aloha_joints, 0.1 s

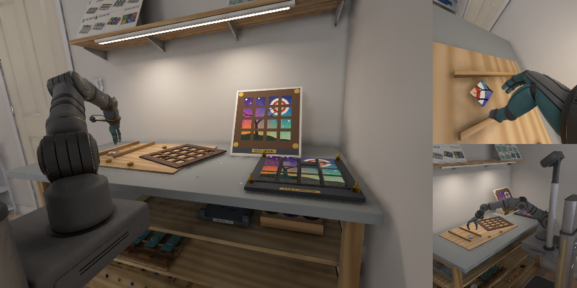R joints -52 46 -27 63 28 39 -13, 549 378 79, 0 0 -100, 82 57 0, 49, tips 13 8 105, 18 70 105, 4 70 105. Torso joints 437. Base. Camera -262 -481 273, 91 36 -22, 35 -93 -6
[-0.905, 0.805, -0.473, 1.103, 0.485, 0.675, -0.218, 0.61, 0.013, 0.008, 0.105, 0.018, 0.070, 0.105, 0.004, 0.070, 0.105, 0.437, 0.000, 0.000, 0.000]

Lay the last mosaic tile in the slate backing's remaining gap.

[-0.903, 0.801, -0.472, 1.108, 0.487, 0.674, -0.222, 0.61, 0.013, 0.009, 0.105, 0.018, 0.070, 0.106, 0.004, 0.071, 0.106, 0.437, 0.000, 0.023, 0.000]
